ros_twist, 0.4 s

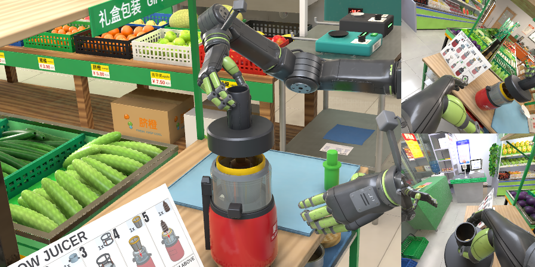R 510 -24 413, -54 40 -74, 59 80 0, 43, tips 15 17 125, 23 75 126, 5 76 125, -10 43 56, -22 42 51. L 333 285 346, 15 -88 -45, -89 -32 32, 96, tips 15 12 123, 21 -106 124, 4 -106 125, -13 -107 122, -28 -104 102. Base. Camera 453 1290 905, 10 -91 -40, -99 -8 -6

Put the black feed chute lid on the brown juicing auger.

right_twist: {linear: {x: -0.003, y: 0.005, z: -0.060}, angular: {x: -0.04, y: -0.07, z: 0.00}}
right_gripper: {position: 0.028}
right_thumb: {thumb_x: 0.000, thumb_y: 0.000, thumb_z: 0.000}
right_index: {index_x: 0.000, index_y: 0.000, index_z: 0.000}
right_middle: {middle_x: 0.000, middle_y: 0.000, middle_z: 0.000}
right_ring: {ring_x: 0.000, ring_y: 0.000, ring_z: 0.000}
right_little: {little_x: 0.000, little_y: 0.000, little_z: 0.000}
left_twist: {linear: {x: 0.000, y: 0.000, z: 0.000}, angular: {x: 0.00, y: 0.00, z: 0.00}}
left_gripper: {position: 0.096}
left_thumb: {thumb_x: 0.000, thumb_y: 0.000, thumb_z: 0.000}
left_index: {index_x: 0.000, index_y: 0.000, index_z: 0.000}
left_middle: {middle_x: 0.000, middle_y: 0.000, middle_z: 0.000}
left_ring: {ring_x: 0.000, ring_y: 0.000, ring_z: 0.000}
left_little: {little_x: 0.000, little_y: 0.000, little_z: 0.000}
cmd_vel: {linear: {x: 0.000, y: 0.000}, angular: {z: 0.000}}
